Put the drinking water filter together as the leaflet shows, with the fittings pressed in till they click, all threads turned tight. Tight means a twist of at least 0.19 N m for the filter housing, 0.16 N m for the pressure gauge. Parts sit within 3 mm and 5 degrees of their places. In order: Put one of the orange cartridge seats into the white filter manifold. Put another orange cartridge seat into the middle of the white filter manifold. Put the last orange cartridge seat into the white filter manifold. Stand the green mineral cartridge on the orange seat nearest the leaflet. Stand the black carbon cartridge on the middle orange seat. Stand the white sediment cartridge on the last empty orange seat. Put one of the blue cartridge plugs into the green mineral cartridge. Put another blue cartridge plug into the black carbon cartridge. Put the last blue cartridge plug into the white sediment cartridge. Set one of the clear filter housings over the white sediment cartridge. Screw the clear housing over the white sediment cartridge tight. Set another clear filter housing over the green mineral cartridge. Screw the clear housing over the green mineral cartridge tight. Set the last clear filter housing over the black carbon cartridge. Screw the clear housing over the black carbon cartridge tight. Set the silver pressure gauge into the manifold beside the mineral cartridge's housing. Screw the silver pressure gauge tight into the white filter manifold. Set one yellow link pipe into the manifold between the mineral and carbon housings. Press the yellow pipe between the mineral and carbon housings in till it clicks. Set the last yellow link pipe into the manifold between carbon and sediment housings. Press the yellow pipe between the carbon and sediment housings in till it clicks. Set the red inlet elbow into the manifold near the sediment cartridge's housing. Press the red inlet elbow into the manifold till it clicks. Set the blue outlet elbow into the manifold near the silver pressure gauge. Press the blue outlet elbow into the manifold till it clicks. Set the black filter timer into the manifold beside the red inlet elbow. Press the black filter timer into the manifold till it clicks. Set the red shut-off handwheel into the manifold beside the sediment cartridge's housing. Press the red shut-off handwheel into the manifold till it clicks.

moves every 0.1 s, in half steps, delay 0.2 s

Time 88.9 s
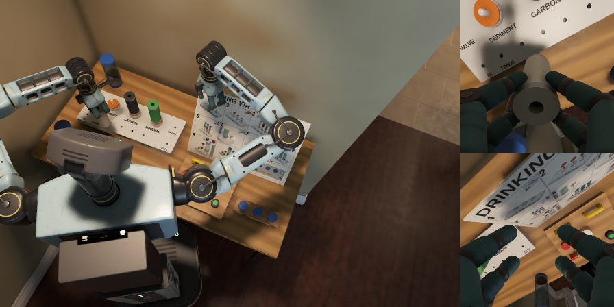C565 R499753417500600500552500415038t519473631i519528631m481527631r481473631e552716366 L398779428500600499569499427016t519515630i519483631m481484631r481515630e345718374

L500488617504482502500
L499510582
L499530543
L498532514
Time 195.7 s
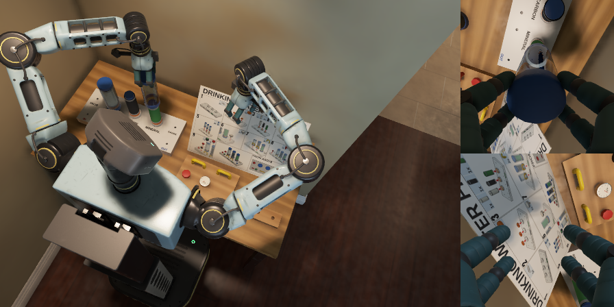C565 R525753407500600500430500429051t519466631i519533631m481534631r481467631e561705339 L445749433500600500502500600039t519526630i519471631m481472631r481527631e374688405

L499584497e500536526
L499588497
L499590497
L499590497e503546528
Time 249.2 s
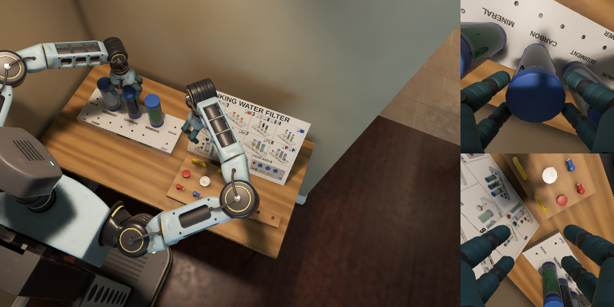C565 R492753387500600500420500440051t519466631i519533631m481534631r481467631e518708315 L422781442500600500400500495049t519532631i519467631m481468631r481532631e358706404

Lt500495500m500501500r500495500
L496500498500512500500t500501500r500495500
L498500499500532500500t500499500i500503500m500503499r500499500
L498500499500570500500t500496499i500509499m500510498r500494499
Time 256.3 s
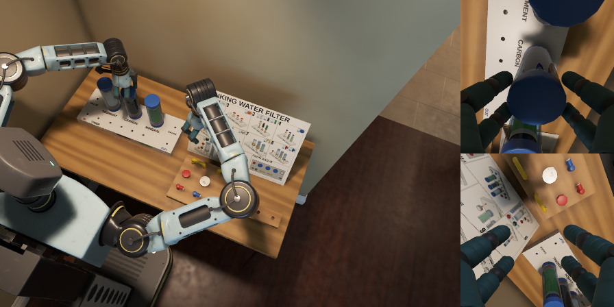C565 R492753387500600500420500440051t519466631i519533631m481534631r481467631e518709315 L422782442500600500515500599045t519530631i519469631m481468631r481531631e355712406

L498500499500514500500t500499500i500502500m500503500r500497500
L498500499500532500500t500497499i500508498m500510498r500492498
L496500498500572500500t500494498i500513497m500516497r500487497
L496500498500610500500t500492498i500515497r500486497
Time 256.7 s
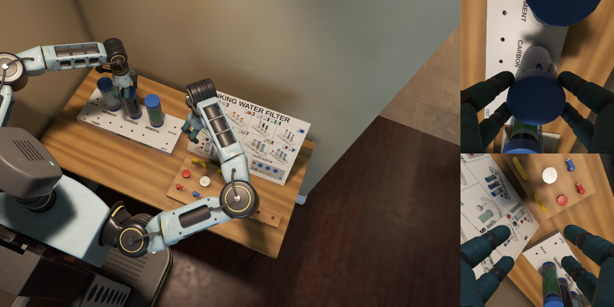C565 R492753387500600500420500440051t519466631i519533631m481534631r481467631e518709315 L422782442500600500525500597041t519528631i519471631m481469631r481530631e355712406

L496500498500638500500i500513497
L496498498500650500500r500486497e499510502
L496500498500656500500
L496500498500656500500
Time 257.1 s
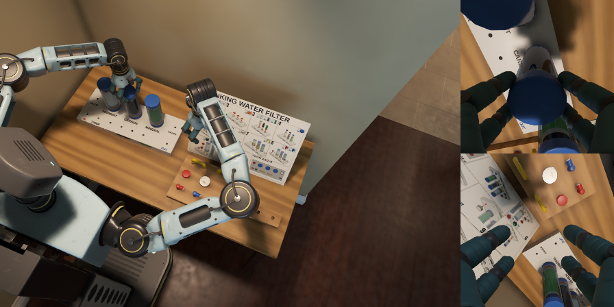C565 R492753387500600500420500440051t519466631i519533631m481534631r481467631e518709315 L422782442500600500584500554039t519527630i519472631m481470631r481530631e354714407

L496500498500658500500
L496498498500656500500
L494500498500658500500
L494500498500656500500
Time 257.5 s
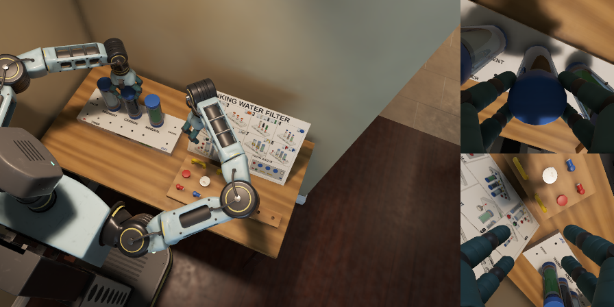C565 R492753387500600500420500440051t519466631i519533631m481534631r481467631e518709315 L422782442500600500598500481039t519527630i519472631m481471631r481530631e354716407

L494500498500656500500
L494500498500656500500e500506500
L494500499500658500500
L494498499500658500500
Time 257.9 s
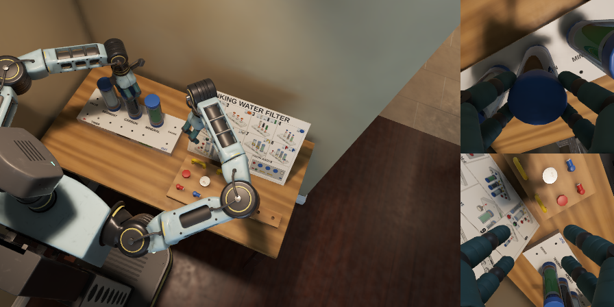C565 R493753387500600500420500440051t519466631i519533631m481534631r481467631e518709315 L422782442500600500539500408039t519527630i519472631m481471631r481530631e353718407

L494498499500658500500
L494500499500648500500
L493500501500608500500
L493498501500562500500
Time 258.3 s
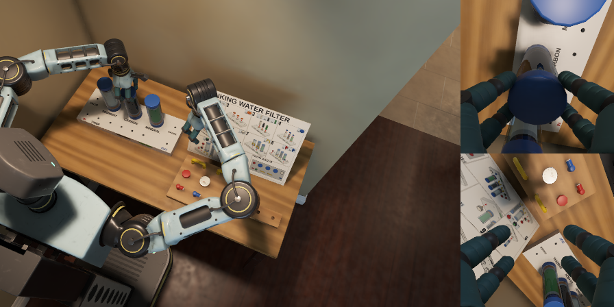C565 R492753387500600500420500440051t519466631i519533631m481534631r481467631e518709315 L422783442500600500465500406039t520527630i519472631m481471631r481530631e353720408

hold
hold
hold
hold
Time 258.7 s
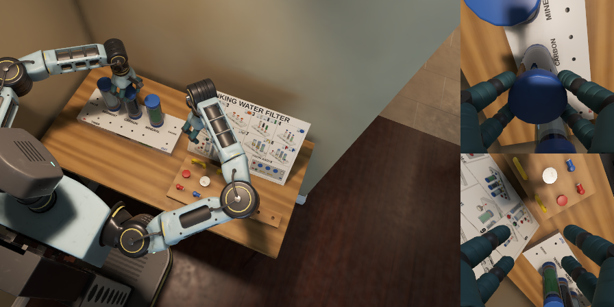C565 R493753387500600500420500440051t519466631i519533631m481534631r481467631e518709315 L422783442500600500442500419039t521527630i519472631m481472631r481530631e353720408

L496498500500516500500t498492498i501515496m501514496r501483495
L496498498500526500500t498491498i501516496m501515496
L496498498500526500500i501516496m501514496r501482495
Li501516496m501514496r501483496
L496498498500512500500i501516496m501514496r501483496
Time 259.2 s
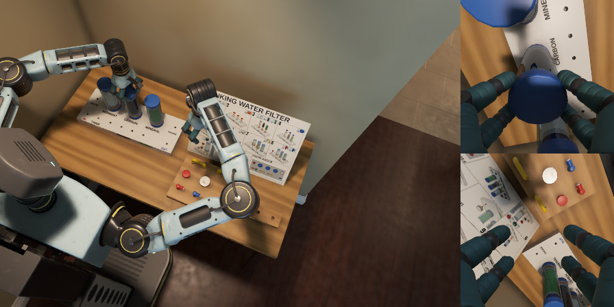C565 R492753387500600500420500440051t519466631i519533631m481534631r481467631e518709315 L422783442500600500436500423038t521526630i519472631m481472631r481529631e353720408

Li501516496m501514496r501483496
Li501516496m501514496r501482495
Li501516496m501514496r501482495
R498508495500498500500t500501500i500499500m500499500 Lt499496499i501508498m501508498r501491498
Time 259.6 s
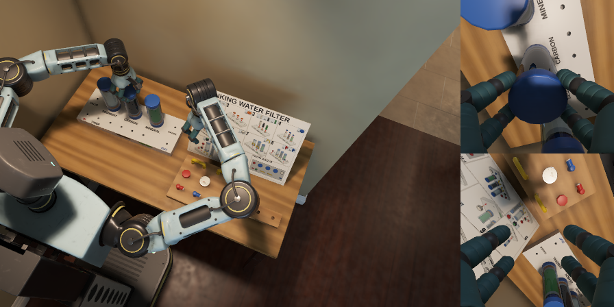C565 R492753387500600500420500440051t519466631i519533631m481534631r481467631e518709315 L422783442500600500434500424037t521526630i519472631m481472631r481529631e353720408

R501526487500494500500 Lt500501500i500499500m500501500r500500501
R507556475500488500500 Lt500503500i500498500m500498500r500502500
R512588462500482500500 Lt500505500i500496500m500496500r500504500
R514614452500476500500 Lt499508500i500493500m500494500r500506499
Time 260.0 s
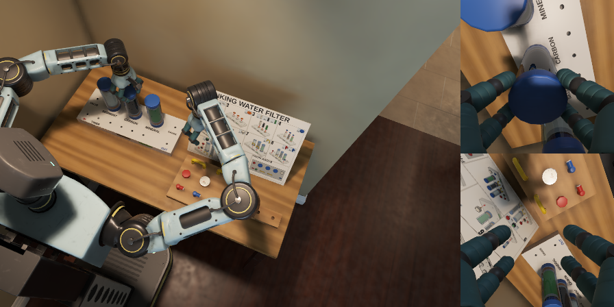C565 R493757385500600500422500438050t519467631i519533631m481533631r481467631e519710313 L422782442500600500433500426040t522527630i519470631m481470631r481531631e353720408

R517628446500472500500 Lt498509500i500493500m500493500r500505500
R518634443500472500500 L499490497t497506500i500496500m500496500r500502500
R519634441500472500500e512546451 L499474497t498502500
R519634441500472500500e509540449 L497448488500496500500
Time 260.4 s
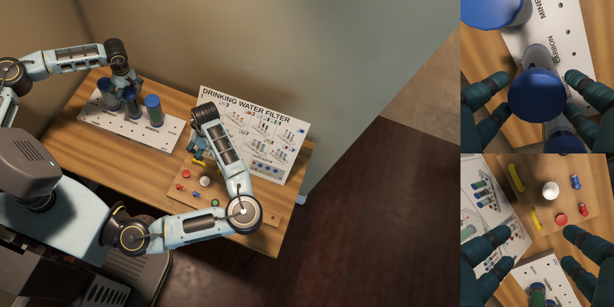C565 R496779376500600500432500426049t519467631i519533631m481533631r481467631e522719305 L422782442500600500432500427056t520536630i519464631m481464631r481536631e353720408

R517634440500472500500e506536457 L496422470500490500500e485462494
R513622449501474498500 L494414443500480500500e477454492
R509598463501482498500 L491420414500470500500
R506568476 L490436391500462500500
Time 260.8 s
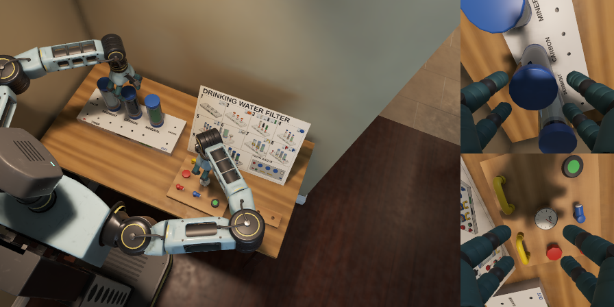C565 R499798368500600500443500418049t519467631i519533631m481533631r481467631e523725298 L422772438500600500435500424056t519536630i519464631m481464631r481536631e351715407

R501536487500496500500 L487446379500458500500
L487450373498456499500
L488452371498454499500
L488452371497454501500
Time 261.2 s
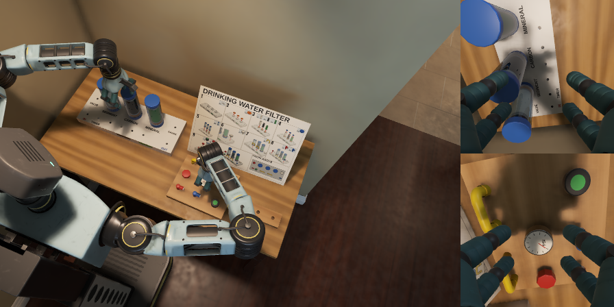C565 R500807365500600500447500415049t519467631i519533631m481533631r481467631e524728297 L420762420500600501453501412056t519536630i519464631m481464631r481536631e345708406

L488452371497454501500e492456483
L488454371497456501500e497454481
L489456373497456501500e501452478
L490470391497462501500
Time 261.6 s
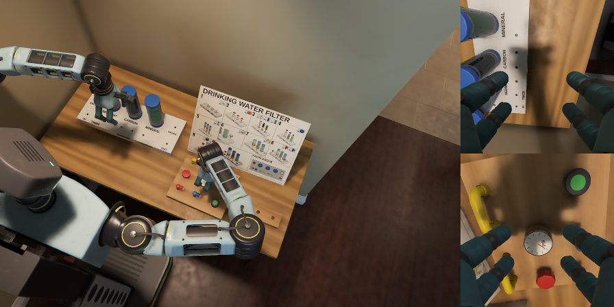C565 R500807365500600500447500415049t519467631i519533631m481533631r481467631e524728297 L419755400500600501477501403056t519536630i519464631m481464631r481536631e342701403

L491494420497472501500
L495510452498482499500
L495512476
hold
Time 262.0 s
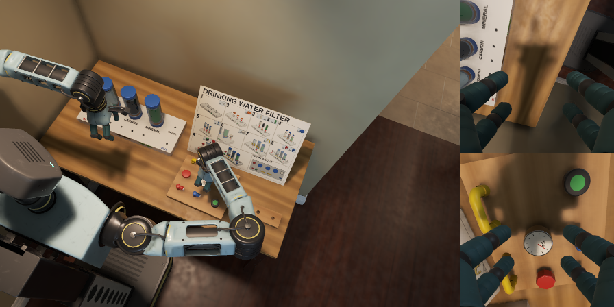C565 R500807365500600500447500415049t519467631i519533631m481533631r481467631e524728297 L418752385500600500495500400056t519536630i519464631m481464631r481536631e343697401

hold
hold
hold
hold
hold
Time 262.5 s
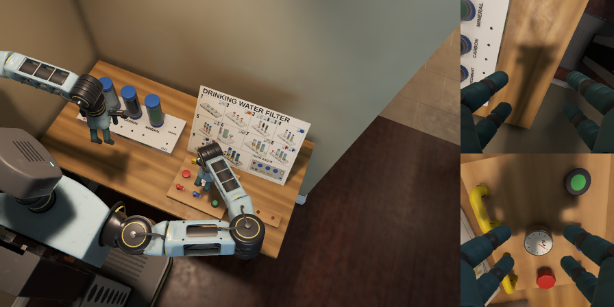C565 R500807365500600500447500415049t519467631i519533631m481533631r481467631e524728297 L418753384500600500496500400056t519536630i519464631m481464631r481536631e343697401

R497500501
hold
R496498500
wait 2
R498498499
hold
R498500499
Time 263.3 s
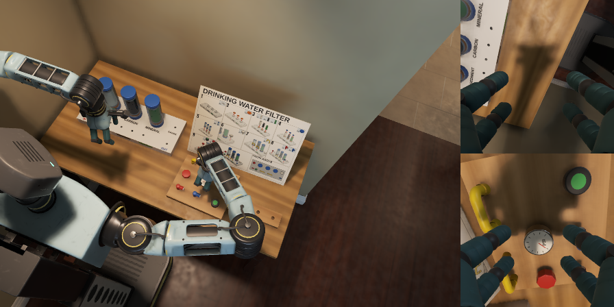C565 R500807366500600500447500415049t519467631i519533631m481533631r481467631e524728297 L418753384500600500496500400056t519536630i519464631m481464631r481536631e343697401

R499512497
R500524496
R500542496
R500554496
R500554496
R499546497
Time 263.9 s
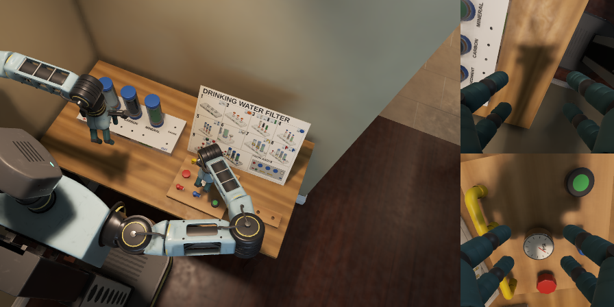C565 R500813365500600500447500415049t519467631i519533631m481533631r481467631e524729298 L418753384500600500496500400056t519536630i519464631m481464631r481536631e343697401

R497528497
hold
hold
hold
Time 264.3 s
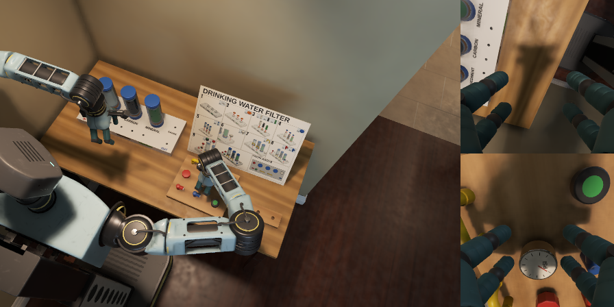C565 R500819365500600500447500415049t519467631i519533631m481533631r481467631e523731300 L418753384500600500496500400056t519536630i519464631m481464631r481536631e343697401

R498498499
hold
Rm500486501r500515500
Rm500482498r500519497
Rm500479494r500522494
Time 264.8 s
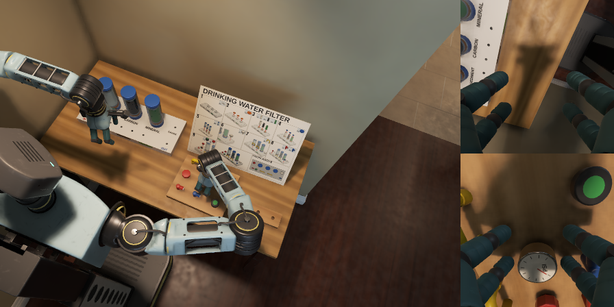C565 R500819365500600500447500415049t519467631i519533631m481528631r481472631e523731300 L418753384500600500496500400056t519536630i519464631m481464631r481536631e343697401

Rm500479493r500521493
hold
Rm500479494r500521493
hold
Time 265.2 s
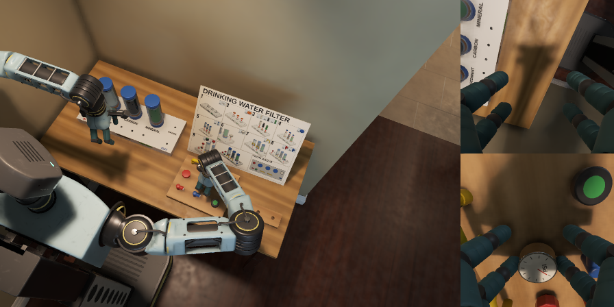C565 R500819365500600500447500415049t519467631i519533631m481526631r481474631e523731300 L418753384500600500496500400056t519536630i519464631m481464631r481536631e343697401

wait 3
R498478499
R498454499
R498422499
R498396499
R498374499
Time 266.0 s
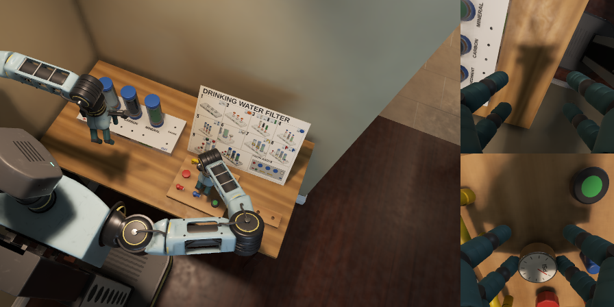C565 R500815365500600500447500415049t519467631i519533631m481526631r481474631e524729298 L418753384500600500496500400056t519536630i519464631m481464631r481536631e343697401

R496360500e498472480
R494352504e498468490
R488358512e498464510
R469388546498502499500e497458553
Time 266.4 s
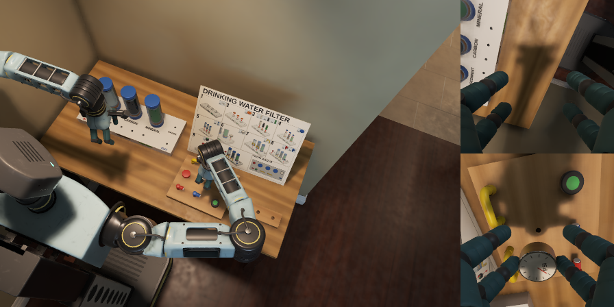C565 R500795365500600501447500415049t519467631i519533631m481526631r481474631e523726293 L418753384500600500496500400056t519536630i519464631m481464631r481536631e343697401

R450426581500506500500e490454598
R436460609500508500500
R427482625500510500500
R423492628500510500500
